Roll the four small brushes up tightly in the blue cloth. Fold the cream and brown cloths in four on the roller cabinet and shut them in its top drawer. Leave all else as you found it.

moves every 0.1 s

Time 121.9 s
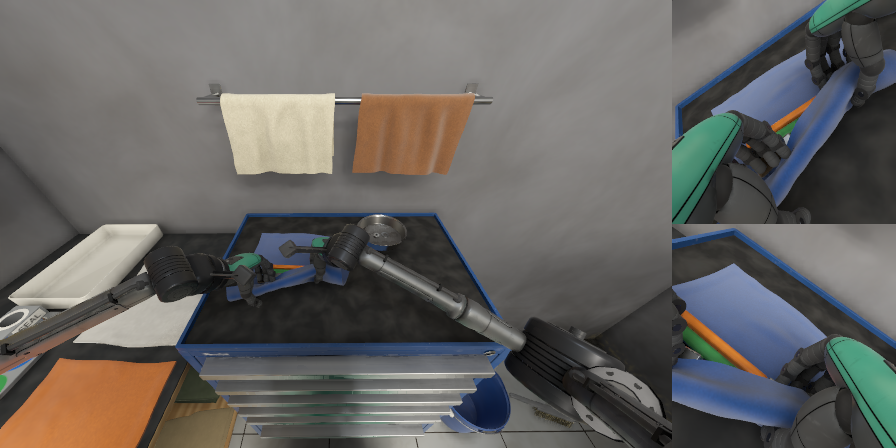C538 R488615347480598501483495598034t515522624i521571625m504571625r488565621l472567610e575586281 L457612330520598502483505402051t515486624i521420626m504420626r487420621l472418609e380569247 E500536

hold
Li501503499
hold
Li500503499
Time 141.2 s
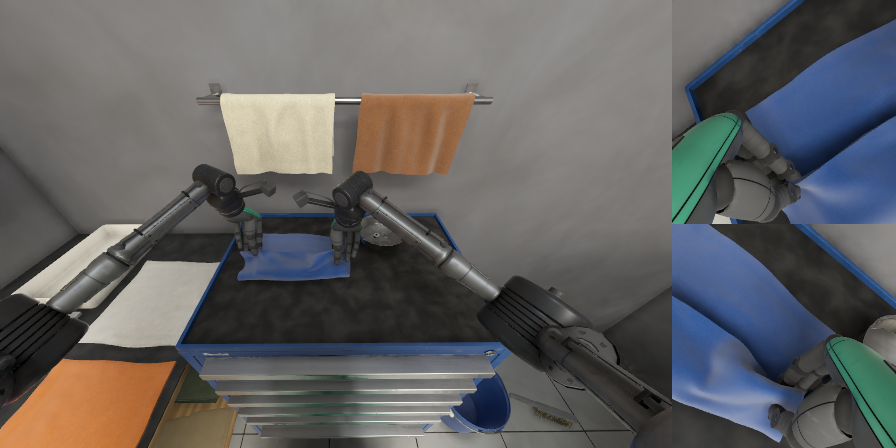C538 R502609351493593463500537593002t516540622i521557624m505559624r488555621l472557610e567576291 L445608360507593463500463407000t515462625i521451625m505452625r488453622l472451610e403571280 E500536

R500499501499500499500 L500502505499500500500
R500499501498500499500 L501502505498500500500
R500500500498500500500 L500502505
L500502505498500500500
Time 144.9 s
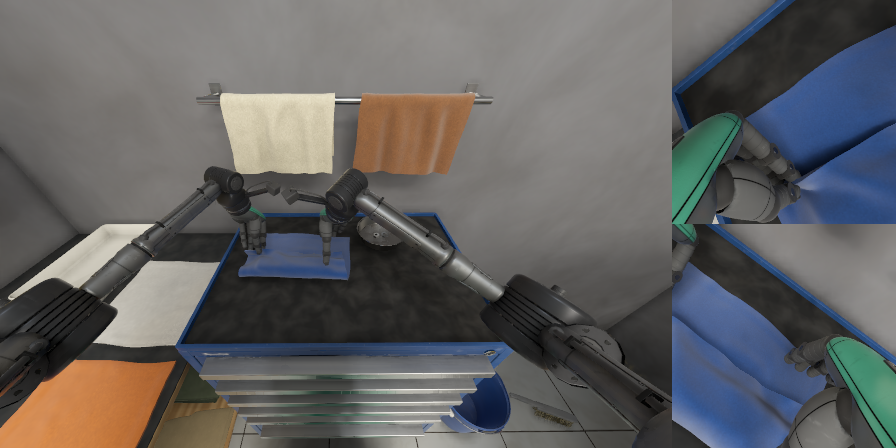C538 R493602356487598486491513599096t515487623i521606624m504607625r488607622l472601604e568576291 L445613365507590458500457410000t515462625i521451625m505452625r488453622l472451610e410570286 E500536

R486504488510494507500 L500501500
R486504488509494506500 L500501500500500501500
R491503493505496504500
hold
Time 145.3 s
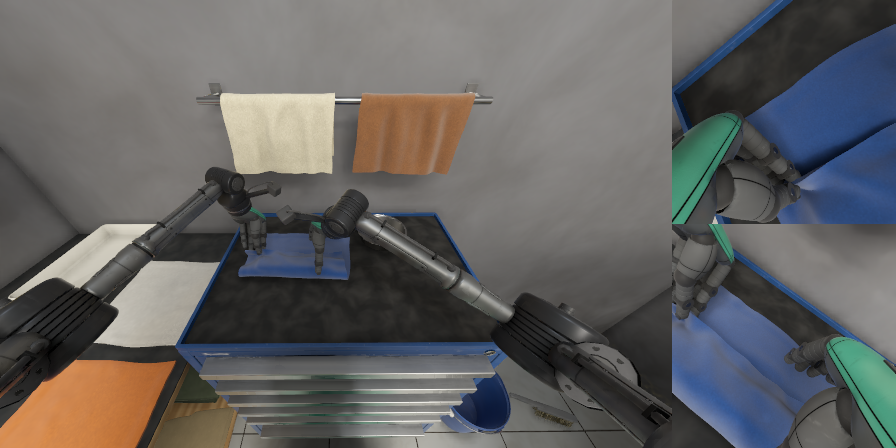C538 R488604353480598496483500599096t515487623i521606624m504607625r488607622l472601604e571581287 L445613365507590458500457410000t515462625i521451625m505452625r488453622l472451610e410570286 E500536

R500500500
hold
hold
hold
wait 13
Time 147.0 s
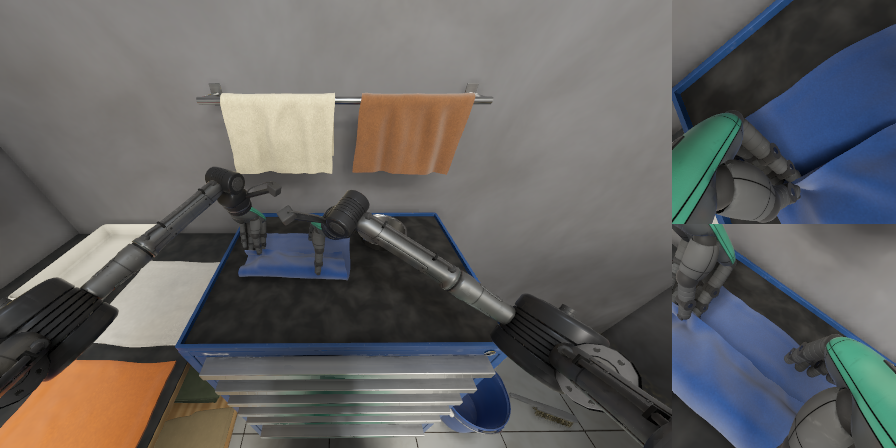C538 R488604353480598496483501599096t515487623i521606624m504607625r488607622l472602603e571581287 L445613365507590458500457410000t515462625i521451625m505452625r488453622l472451610e410570286 E500536

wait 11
Lt503478491i498512495m500505497r500499500l500499500
Lt502487495i499502499m499498499r499494500l499495500
Lt501500498i500493500m499489500r500489500l500490500
Lt501507500i501488500r500486500l500483501
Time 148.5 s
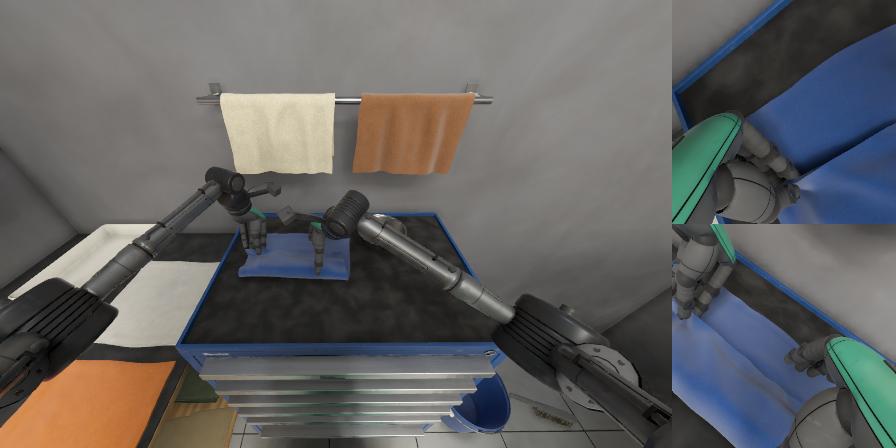C538 R488604353480598496483501599096t515487623i521606624m504607625r488607622l472603603e572581287 L445613365507590457500457410000t514462624i521447626m504446625r487446622l472445610e410570286 E500536

Lt501508500i500487499m500488500l502492500
Li500490499r500494500l501494499
Lt500503500i500496500m500496500
Li500500501
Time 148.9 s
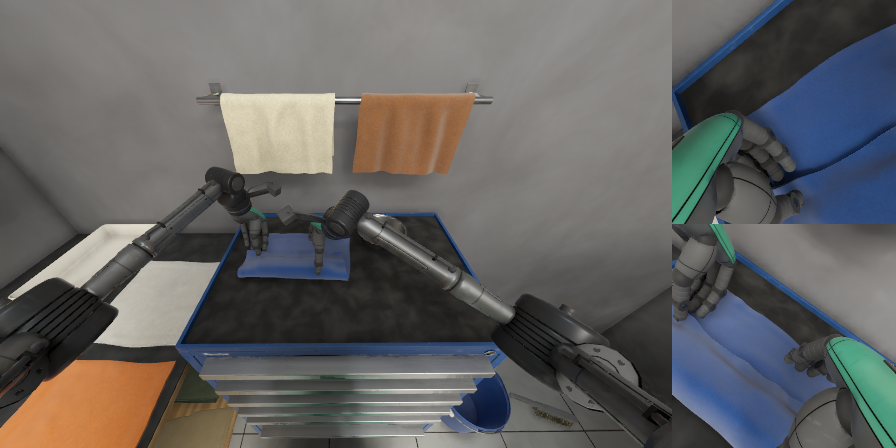C538 R488604353480598496483501599096t515487623i521606624m504607625r488607622l472603603e572581287 L445613365507590457500457410017t515469624i521436625m504437625r487437622l473436609e410570286 E500536

hold
Li500501500l500499500
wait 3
Lt500499500
hold
Rt500508501i500493501m500497500r500497500l500497501 Lt500503500i500496500m500496500r500496500l500496500
R500500499501500500500t500510501i500491501m500491500r500491500l500496502 L500497501501500500500t500509500i500491500m500491500r500491500l500491500
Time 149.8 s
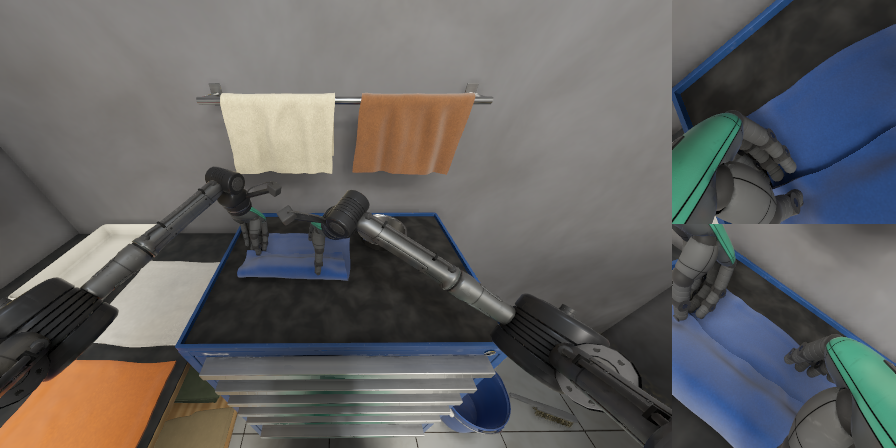C538 R488604353480598496483501599096t515489623i521604625m504606625r488607622l472602604e572581287 L445613365507590458500457410017t515469624i521437625m504437625r487437622l472434609e410570286 E500536

R500501499t500509501i500492501m500488500r500488500l500495502 L500494502503500499500t500515500i500486500m500485500r500487500l500486500
R500502499501500500500t500506500i500494500m500495500r500491500l500496502 L500492502504500499500t500518500i500483500m500482500r500483500l500485500
R500502499m500495500r500496500 L501492501504500500500t500518500i500482500m500483500r500486500l501485500
R500501499501500500500t500506501m500499500r500498500 L501490500505500500500t500517500i500483500m500483500r500485500l501487499
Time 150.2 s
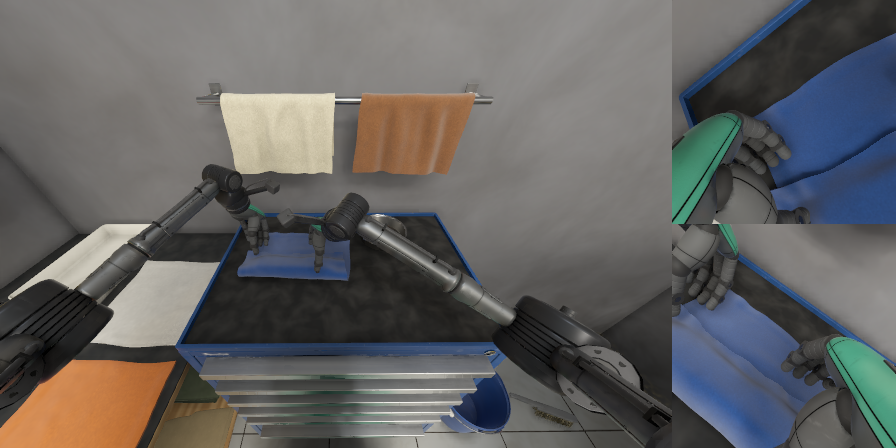C538 R488605352480598497483499599080t515499624i521594625m504596625r488595622l473594607e572581286 L445611366507592462500462408055t515488624i521418625m504417625r487419622l472416609e409570285 E500536

R501501499t500501500m500497500 L502488498507500500500t500512500r500488500
R501501499501500500500 L502488496508500500500m500494500
R500501498501500500500 L504488494508500499500l499496499e486500489
R500501498501500500500t500499500 L505491491508502498500
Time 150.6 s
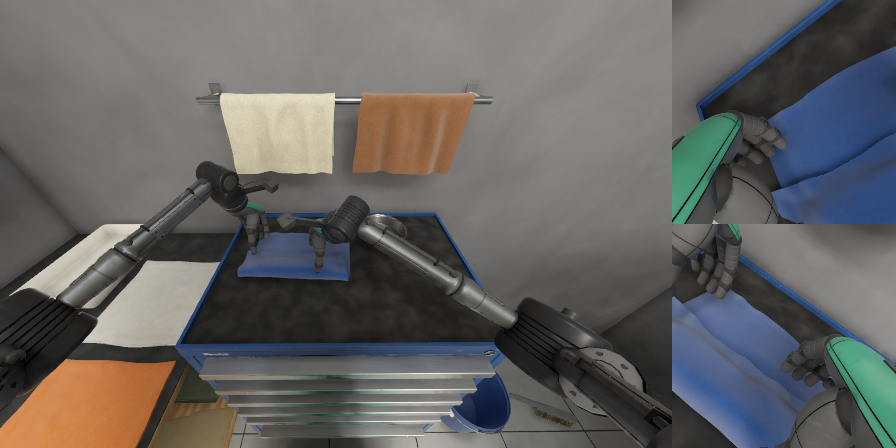C538 R488605352480598499483498599078t515501624i521593625m504594625r488594622l473594607e572582286 L446606365507596472500471404078t515500624i521407625m504407625r487407622l473407608e404571282 E500536

R500502498501500500500 L507494489509503497500
R500502499501500500500 L508499487509504496500
R500502499501500500500 L509500486509504495500
R501502499501500500500 L510501485508505495500
